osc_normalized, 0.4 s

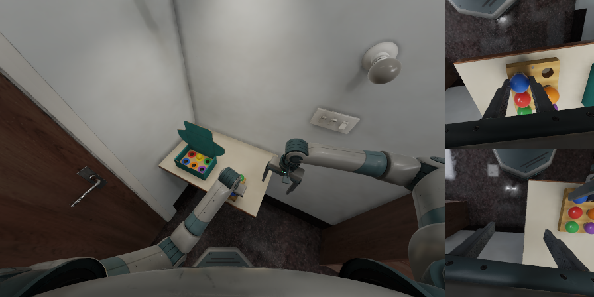R 453 -255 167, 0 0 -100, 55 83 0, 110. L 466 -58 56, 21 -11 -97, 47 88 0, 41. Base. Head 0 50. Camera 132 -2 826, 64 0 -77, 0 -100 0

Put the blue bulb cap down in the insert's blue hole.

[0.000, 0.000, 0.000, 0.000, 0.000, 0.000, -0.71, 0.040, 0.053, 0.447, 0.000, 0.000, 0.000, 0.38, 0.000, 0.000, 0.000, 0.000, 0.000]
